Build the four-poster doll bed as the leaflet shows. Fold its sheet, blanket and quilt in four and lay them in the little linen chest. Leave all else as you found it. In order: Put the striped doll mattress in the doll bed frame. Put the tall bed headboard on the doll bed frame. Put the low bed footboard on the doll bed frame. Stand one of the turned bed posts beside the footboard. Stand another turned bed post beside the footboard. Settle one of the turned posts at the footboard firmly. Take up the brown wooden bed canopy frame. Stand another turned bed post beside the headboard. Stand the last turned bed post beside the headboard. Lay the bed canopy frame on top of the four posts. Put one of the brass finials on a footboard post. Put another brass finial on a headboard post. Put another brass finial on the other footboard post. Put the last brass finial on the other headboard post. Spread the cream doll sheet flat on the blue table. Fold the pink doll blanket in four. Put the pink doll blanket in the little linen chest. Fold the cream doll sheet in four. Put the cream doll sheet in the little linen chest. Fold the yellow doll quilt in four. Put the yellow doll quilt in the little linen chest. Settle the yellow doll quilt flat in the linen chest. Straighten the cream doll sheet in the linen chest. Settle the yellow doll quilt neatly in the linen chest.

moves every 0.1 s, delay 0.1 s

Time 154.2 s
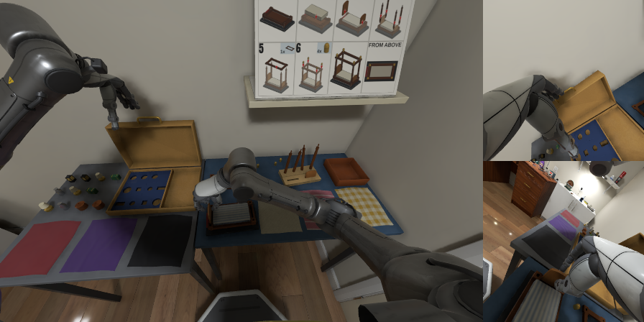C546 R470636322494600500401494491009t516533634i517569635m507547580r489543571e574624305 L411568365500600500506500400104t509510633i525388635m507387635r489387631e362569288 E496545

R503487500
R506479501500501500500
R514479504500505500500
R526485507500511500500
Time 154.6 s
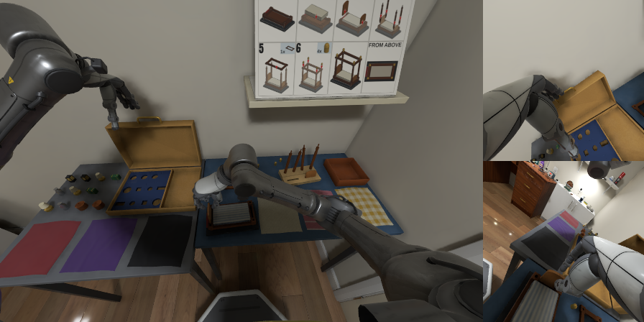C546 R472630323493600500401493492009t516533634i517569635m507547580r489543571e575621307 L411568365500600500506500400104t509510633i525388635m507387635r489387631e362569288 E496545

R536494510500515501500
R542498512500518501500
R544501513500518501500e533508477
R544501513501518500500e531508476
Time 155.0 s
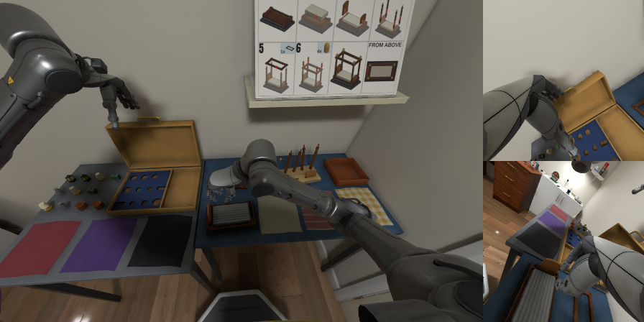C546 R486628327492600501401492514009t516533634i517569635m507547580r489543571e588624300 L411568365500600500506500400104t509510633i525388635m507387635r489387631e361569288 E496545

R544501513501518500500
R544501513501518500500
R544501514500518500500
R544501514500519500500
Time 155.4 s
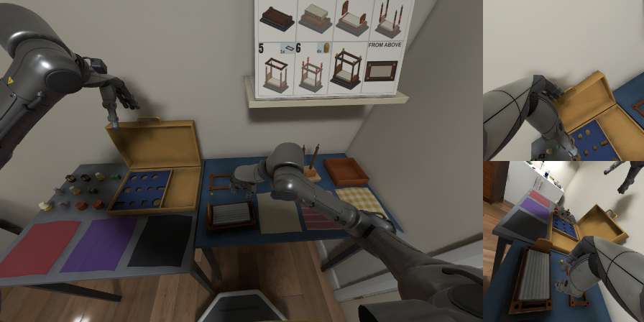C546 R504628333492600504408491538009t516533634i517569635m507547580r489543571e600625290 L411568365500600500506500400104t509510633i525388635m507387635r489387631e361569288 E496545

R544500513501519500500
R544501513501518500500e521503474
R544501513501518501500
R544501513501518501500
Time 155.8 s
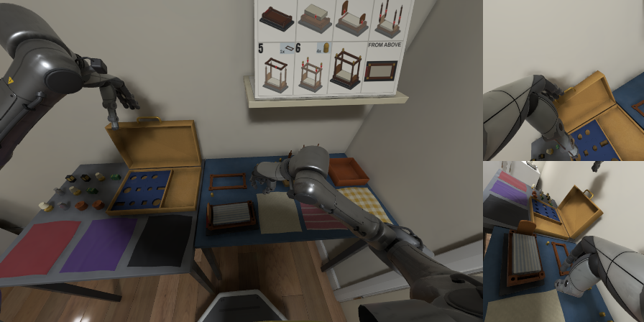C546 R522629339492600506421490561009t516533634i517569635m507547580r489543571e610626279 L411568365500600500506500400104t509510633i525388635m507387635r489387631e361569289 E496545

R543500513501518500500
R543500514501518500500
R542501515501518500500
R542503516500518500500
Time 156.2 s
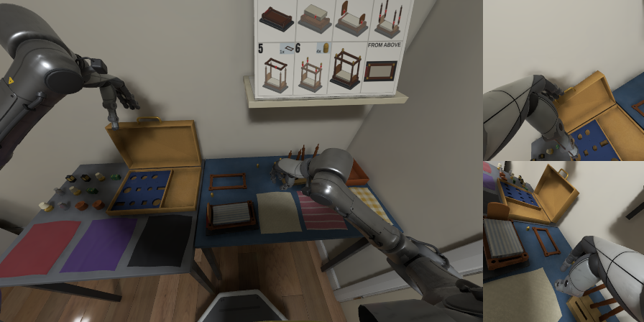C546 R539629344493599509439488579009t516533634i517569635m507547580r489543571e616626269 L411568365500600500506500400104t509510633i525388635m507387635r489387631e361569289 E496545

R541504518500517500500
R541506521500514500500
R540507523501512499500
R540508525501511499500e503499496
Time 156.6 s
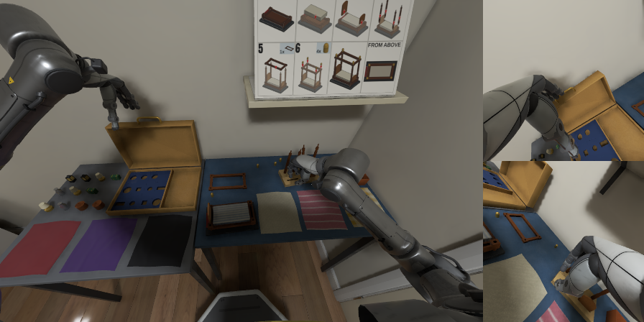C546 R556631352494599510458488590009t516533634i517569635m507547580r489543571e620625264 L411568365500600500506500400104t509510633i525388635m507387635r489387631e361569289 E496545

R539509526501510499500
R539509527500510500500
R538509527500510500500
R535508526501509499500
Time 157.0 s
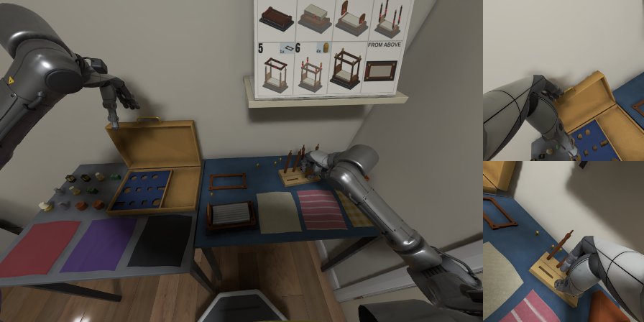C546 R573635363496599511471489595009t516533634i517569635m507547580r489543571e621624264 L411568365500600500506500400104t509510633i525388635m507387635r489387631e361569289 E496545

R529510523501508499500
R520513519501506499500
R511515515
R503514510
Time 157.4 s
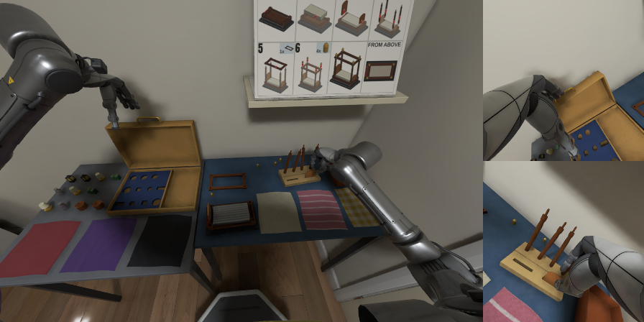C546 R583640372498599511481488597009t516533634i517569635m507547580r489543571e620624266 L411568365500600500506500400104t509510633i525388635m507387635r489387631e361569289 E496545

R499510505500501500500
hold
R499500500
hold
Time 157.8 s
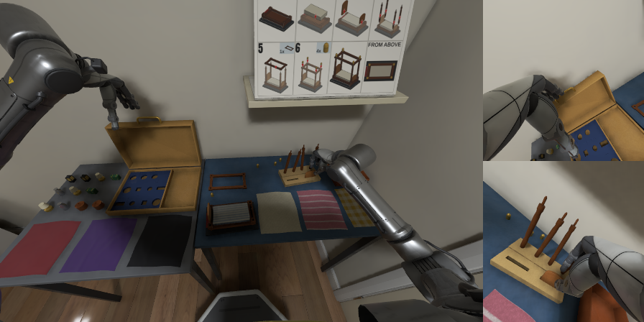C546 R584643374498599511482489598009t516533634i517569635m507547580r489543571e619625266 L411568365500600500506500400104t509510633i525388635m507387635r489387631e361569289 E496545

hold
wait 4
R499503500497500499500t500501500i500499500
R499508501494499499500
R500510501t500504499i500497499
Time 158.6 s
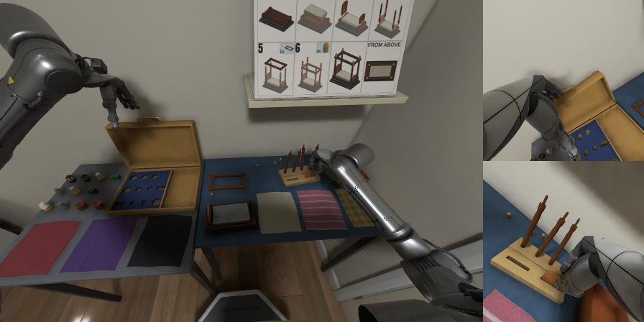C546 R583645375499600507481493598008t516533634i517568635m507547580r489543571e619624268 L411568365500600500506500400104t509510633i525388635m507387635r489387631e361569289 E496545

R500510500498500500500t501508498i501493498m500500498r500500498
R500506499t500499500i500500501m499500500r500500501
Rt499497501i499502501r500500501
Ri499503501m500500501
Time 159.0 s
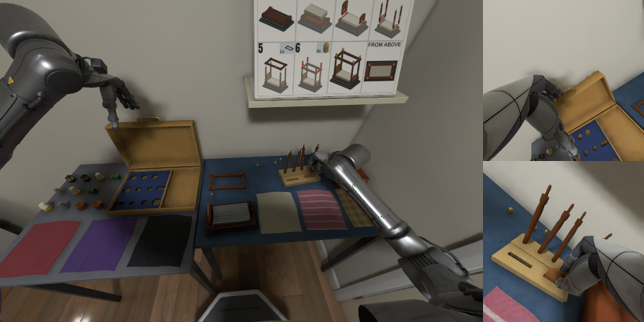C546 R583648375499600506481494598006t516535634i517566636m506547580r489543571e618625268 L411568365500600500506500400104t509510633i525388635m507387635r489387631e361569289 E496545

hold
Rt500502500i500498500
Rt501506500i501495500
Rt501506500i501495500
Rt501505500i501495500
Rt501505500i500495500
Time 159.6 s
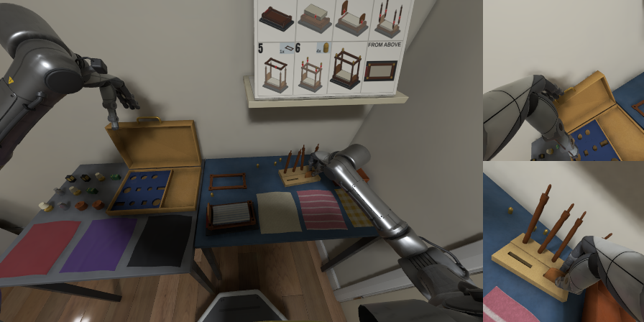C546 R583648375499600506481494598000t517539635i517562636m507547580r489544571e618625268 L411568365500600500506500400104t509510633i525388635m507387635r489387631e361569289 E496545

Rt501505500i500495500
Rt500502499i500497499
Rt500505497i501493497m500500499r500500499
Rt501510496i502489496m500500496r500500497
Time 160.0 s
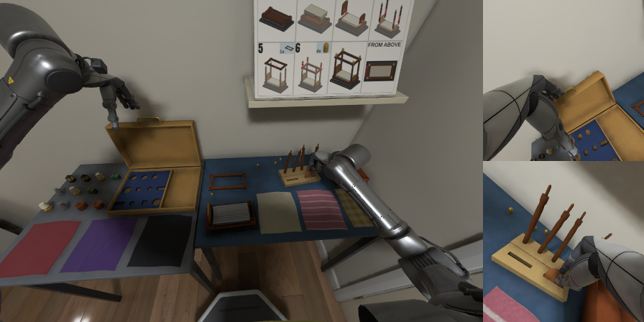C546 R583648375499600506481494598000t517541635i517560636m507547580r489544571e618625268 L411568365500600500506500400104t509510633i525388635m507387635r489387631e361569289 E496545

Rt501511496i502491496
Rt501510497m500500497r500500497
Rt500510497m500500497r500500497
Rt500510497i501491497m500500497r500500497
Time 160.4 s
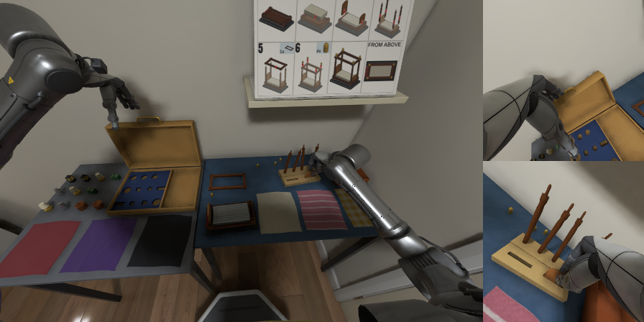C546 R583648375499600506481494598000t517542634i518559635m507547576r489544568e618625268 L411568365500600500506500400104t509510633i525388635m507387635r489387631e361569289 E496545

Rt500509497m500500497r500500497
Rt500509497m500500497r500501497
hold
Rt501509497m500500497r500501497
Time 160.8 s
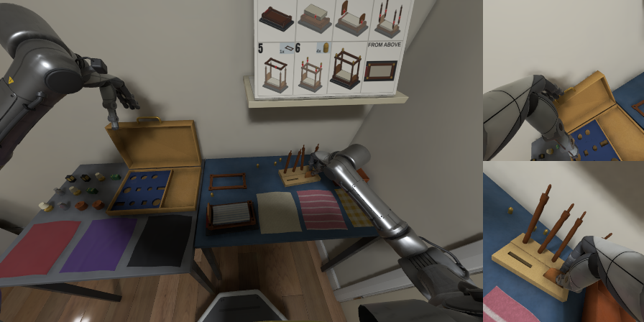C546 R583648375499600506481494598000t517542634i517559635m507548572r489544564e618625268 L411568365500600500506500400104t509510633i525388635m507387635r489387631e361569289 E496545

R500498499t501511497i502489496m500500497
R500494499t501515495i503484494m500501497r500501498
R500488499t501516494r500502499
R498481497500499500500t501516494
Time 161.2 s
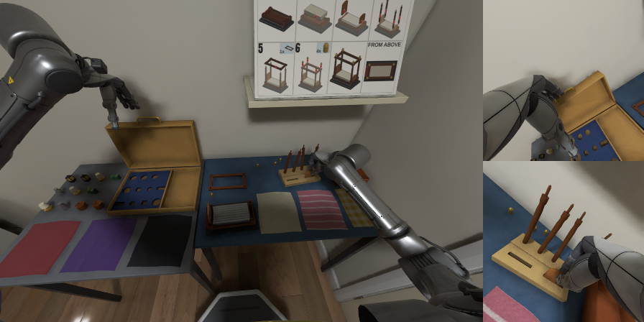C546 R583647375499600506481494598000t517542634i518559635m507548568r489545561e619624269 L411568365500600500506500400104t509510633i525388635m507387635r489387631e361569289 E496545

R495477492500497500500t501516494i502484493
R489478483500493500500t501516494
R484482474500489500500t501516494
R480484468500486500500t501516494
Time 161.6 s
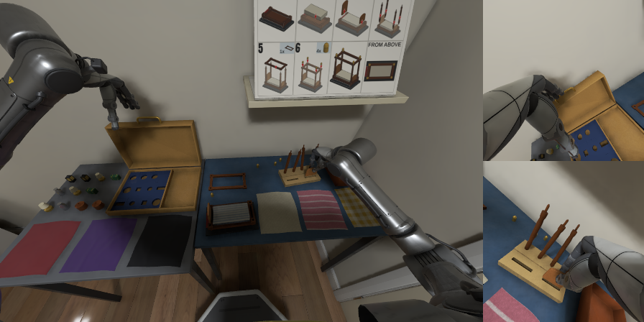C546 R580639370499600506475494597000t517542634i518559635m507549568r489547560e622621268 L411568365500600500506500400104t509510633i525388635m507387635r489387631e361569288 E496545

R478485467499485500500t501516494
R476487469499485500500t501516494
R474490472499485500500t501516494
R473492475499484501500t501516494
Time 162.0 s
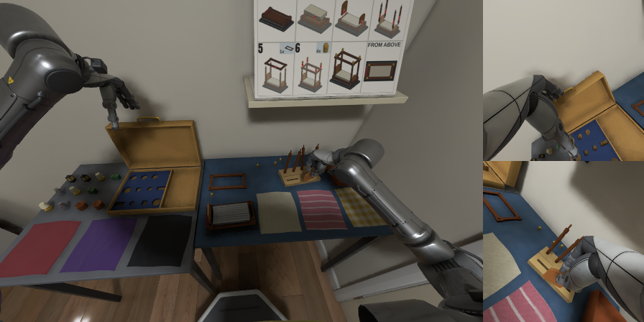C546 R571633358498600505456494590000t517542634i518559635m507549568r489547560e626618264 L411568365500600500506500400104t509510633i525388635m507387635r489387631e361569289 E496545

R473494479499482501500t501516494
R472496482500482501500t501516494e499498507
R471498483500482500500t501516494e497499509
R470498484500482500500t501516494e496499511
